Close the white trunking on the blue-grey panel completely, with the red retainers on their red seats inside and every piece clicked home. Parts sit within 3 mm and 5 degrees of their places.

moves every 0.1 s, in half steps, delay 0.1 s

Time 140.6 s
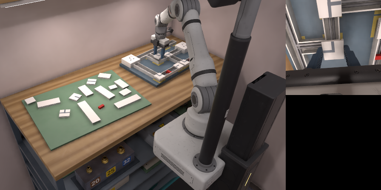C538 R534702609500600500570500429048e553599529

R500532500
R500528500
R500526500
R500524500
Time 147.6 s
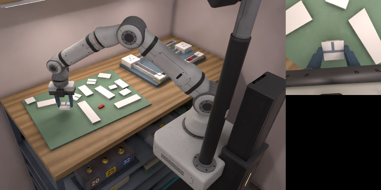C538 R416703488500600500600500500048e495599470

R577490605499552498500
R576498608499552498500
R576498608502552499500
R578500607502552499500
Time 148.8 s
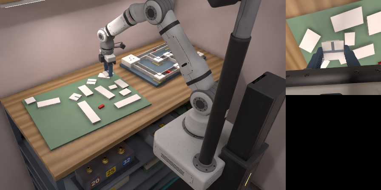C538 R462698553500600500544500410048e520590500

R576500608502550499500
R576500608502552499500
R578500607500552500500
R576500608500552500500
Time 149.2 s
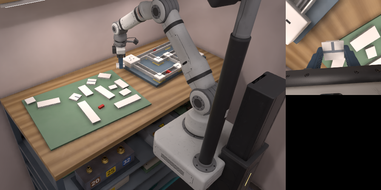C538 R478699575500600500509500400048e527594511

R576500608500552500500
R576500608502552499500
R576500608502552499500
R576500608502550499500
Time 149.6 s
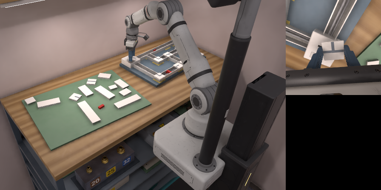C538 R493699597500600500472500404048e533601523

R573504603500548500500
R569508594500546500500
R557510577502538499500
R542512558502530499500
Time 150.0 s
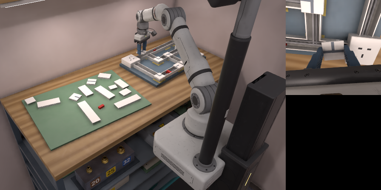C538 R508699618500600499441499419048e540613535

R526510538502520499500
R514508520500510500500
R506502508500504500500
hold
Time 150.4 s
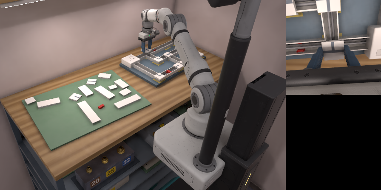C538 R515701627500600500429500429048e543622541

hold
R500500500
hold
R500506500
R500518500
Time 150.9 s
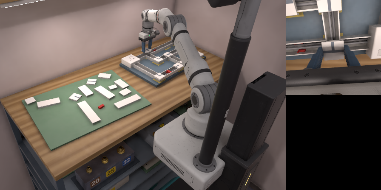C538 R515702627500600500429500430048e543623541

R501528497
R500532500
R500530500
R500528500
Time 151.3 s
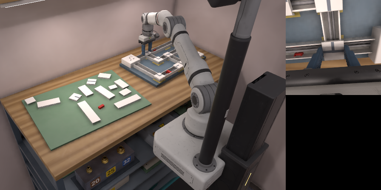C538 R515707627500600500429500430048e542624542

R500526500
hold
R500518500
R500502500
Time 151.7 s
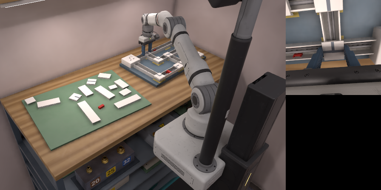C538 R515707627500600500429500430048e542625542

R500494500
hold
hold
R500494500500500500510
R500494500500500500508
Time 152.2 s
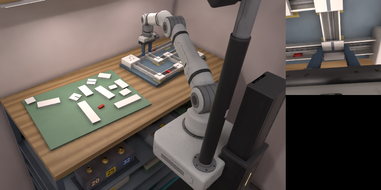C538 R515707627500600500429500430048e542624542

hold
hold
R499496498
R494474492
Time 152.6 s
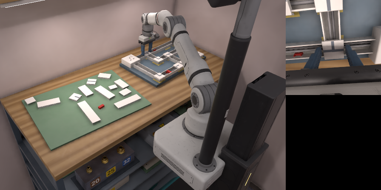C538 R515707627500600500429500430056e542624542

R483454478
R457456447500502500500
R429474418500504500500
R412490400
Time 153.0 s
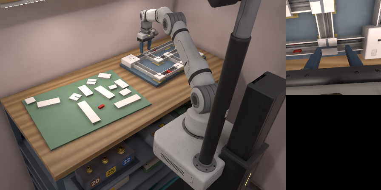C538 R511700623500600500428500430056e541617538

R411496398500504500500
R414498399
R414498399500504500500
R414498399
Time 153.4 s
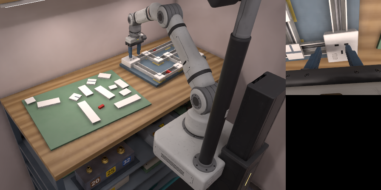C538 R493699602500600501427500432056e533605526

R414498399497504499500
R414500399497504499500
R414500399
R413500397500502500500
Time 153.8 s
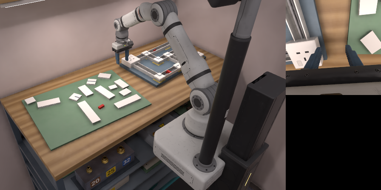C538 R475699582500600500425500434056e525599515

R414498399500504500500
R412500400
R412500400498504501500
R414500399
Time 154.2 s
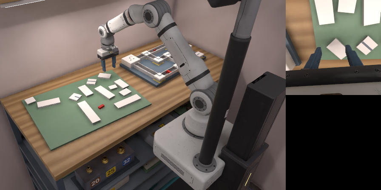C538 R457699561501600501423501436056e516596505

R415500401500504500500
R419504405
R426508413498502501500
R441512431498502501500
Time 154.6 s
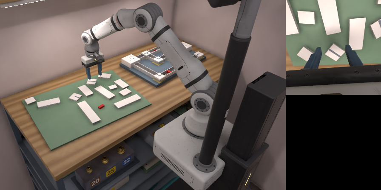C538 R440699541501600501422501438056e508597495

R458514449
R476508473
hold
hold
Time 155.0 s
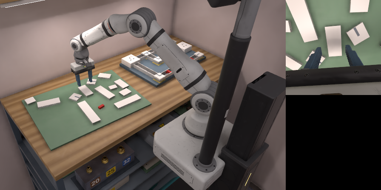C538 R430702530501600500421500438056e502600490

hold
R500522500
R501544502
R501556502
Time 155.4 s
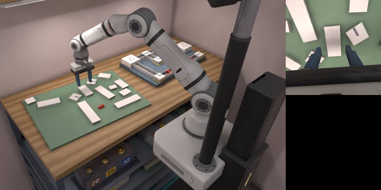C538 R430703530500600500421500438056e502600491

R501548502
R502536499
R500524500
R500512500
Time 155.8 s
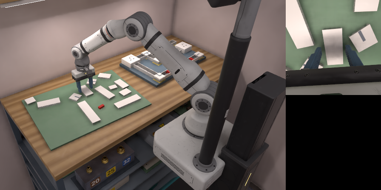C538 R431713530500600500421500438056e499605492

hold
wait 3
R500500500500500500476
hold
hold
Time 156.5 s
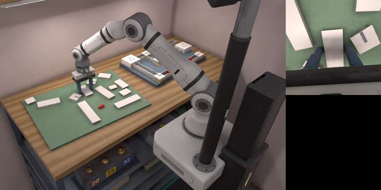C538 R430714530500600500421500438056e499606493

hold
hold
hold
R502482499500502500500
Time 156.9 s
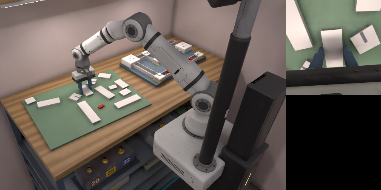C538 R430714530500600500421500438042e499606493

R504450502500504500500
R521426517501512502500
R554422543500522500500
R582442567500530500500
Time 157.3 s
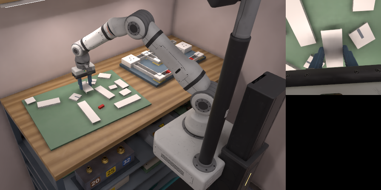C538 R432706531500600500419500441042e502601492

R600470582500532500500
R607492586499532498500
R609498588499532498500
R609498588502534499500
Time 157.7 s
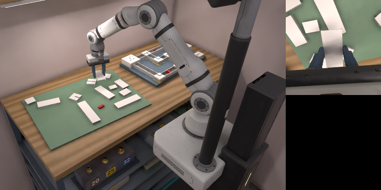C538 R451699546499600500408499460042e514593498

R607500586502534499500
R606500588502532499500
R606500588500532500500
R607500586500532500500
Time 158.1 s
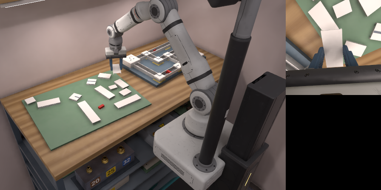C538 R473699564500600500402500483042e525590506

R607498586502534499500
R609500588501532497500
R609500588501532497500
R607500586500532500500
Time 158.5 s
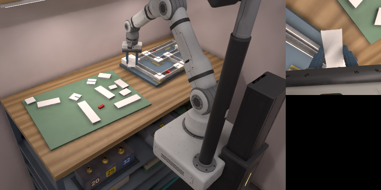C538 R495698582500600500400500506042e535591514

R607498586500534500500
R607500586500534500500
R607500589502532499500
R606500588502532499500
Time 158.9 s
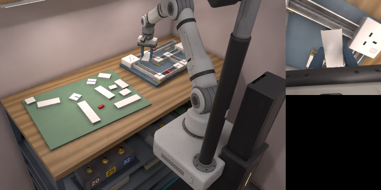C538 R517698600500600499404500529042e545596524

R607500586502532499500
R609500588502532499500
R609500588502532499500
R602502585500532500500
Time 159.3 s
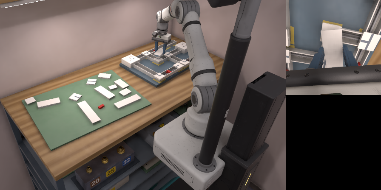C538 R539698618500600500413500550042e555604534

R593504577500530500500
R577506564502524499500
R560508549502518499500
R539506532502512499500
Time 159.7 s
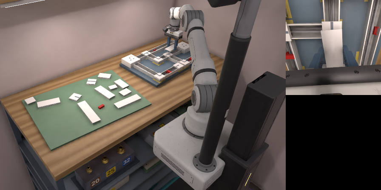C538 R558699634500600500426500567042e565618544

R521506517
R507502507500502500500
hold
hold
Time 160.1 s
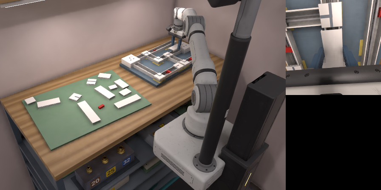C538 R564700638500600500429500571042e567625547

hold
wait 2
R500502500
R499508498
R499514498
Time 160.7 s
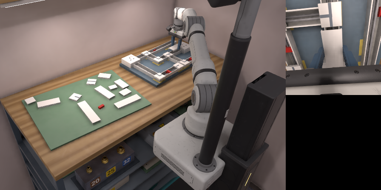C538 R564700638500600500430500571042e567625547

R499518498
R500516500
R501516502
R504522502
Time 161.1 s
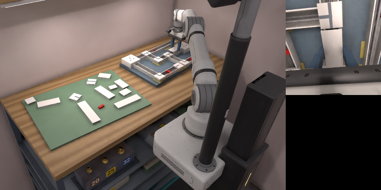C538 R563704638500600500429500571042e567626547

R503530501
R500532500
R500528500
R502524499
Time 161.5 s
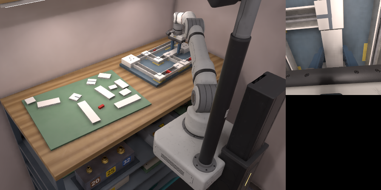C538 R564708638500600500430500571042e567628548

R502522499
R502510499
R502496499
R502494499
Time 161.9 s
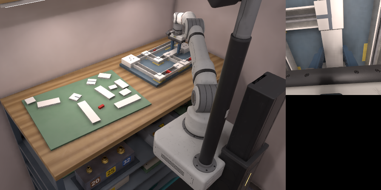C538 R564708638500600500430500571042e567629548

hold
hold
R502492499500500500512
hold
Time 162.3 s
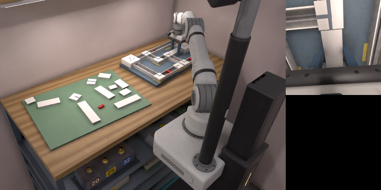C538 R564708638500600500430500571042e567628548

hold
R500502500
R493488497
R486460490
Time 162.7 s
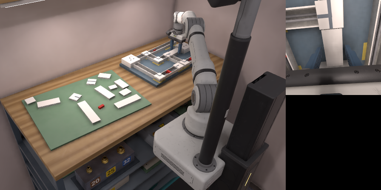C538 R564707638500600500430500571054e567628548

R463448470500502500500
R426462441500504500500
R397482420500506500500
R387492412499506498500
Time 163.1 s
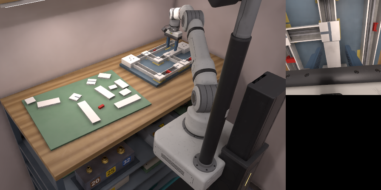C538 R553699630500600500431500572054e564617543

R390498413499508498500
R390500413500508500500
R390500413500506500500
R390498413498506501500
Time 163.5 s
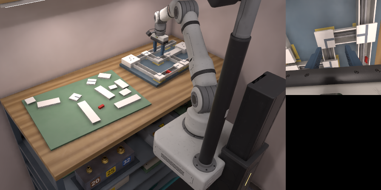C538 R530699613500600501435500576054e552603532

R389500416498506501500
R388500414498508501500
R390498413500506500500
R390498413500506500500
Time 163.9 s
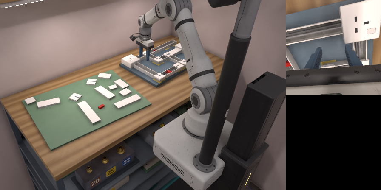C538 R508699595500600500438500579054e542596523

R390500413500506500500
R390500413498508501500
R388498414498508501500
R391500415498506501500
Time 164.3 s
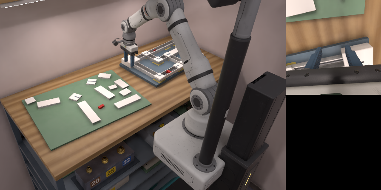C538 R485699577500600500442500582054e531592513

R389500416500506500500
R390500413500506500500
R390500413500506500500
R390500413498506501500
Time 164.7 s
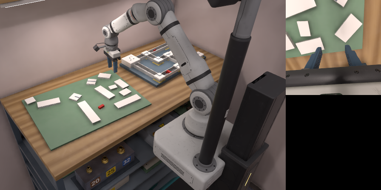C538 R462699560501600500446500584054e520593505

R389500416499506503500
R388500414501508502500
R390500413500508500500
R388500414498506501500
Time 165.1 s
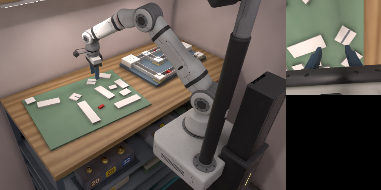C538 R439699542500600501450500587054e509597497

R389500416498506501500
R390500413500506500500
R390500413500506500500
R388500414501506502500
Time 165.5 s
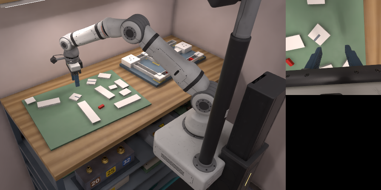C538 R417699525501600500454500589054e497606489

R393502418499506503500
R398506422499506503500
R416512434500506500500
R433516449500504500500
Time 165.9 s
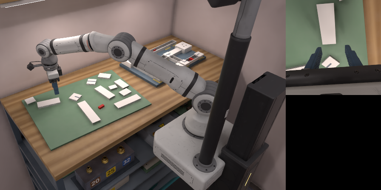C538 R395700508500600500458500591054e484622482

R459514468
R481506486
hold
hold
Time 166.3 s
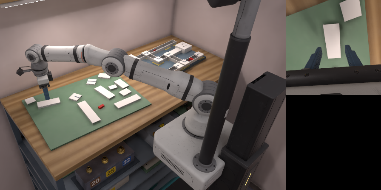C538 R388702503500600500460500591054e477639478

hold
R500522500
R502542499500502500500
R503554498
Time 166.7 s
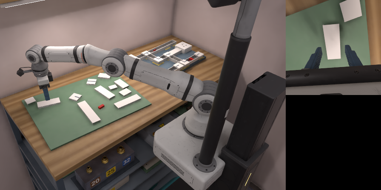C538 R388704503500600500460500591054e477639478

R502548499
R503536501
R500524500
R500510500
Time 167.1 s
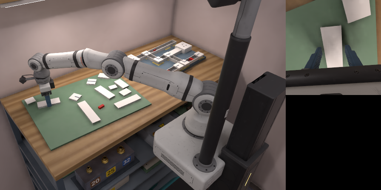C538 R388713502500600500460500592054e477641478

R500504500
hold
hold
R500500500500500500478
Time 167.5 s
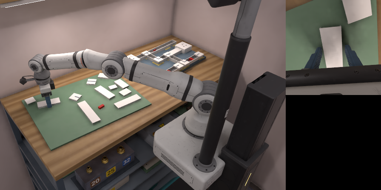C538 R388714502500600500460500592054e477642478

hold
hold
hold
hold
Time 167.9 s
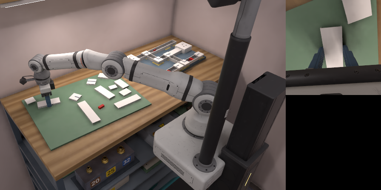C538 R388714502500600500460500592042e477642478

hold
R502492499
R503466501
R509436506500498500500
R537424523500496500500
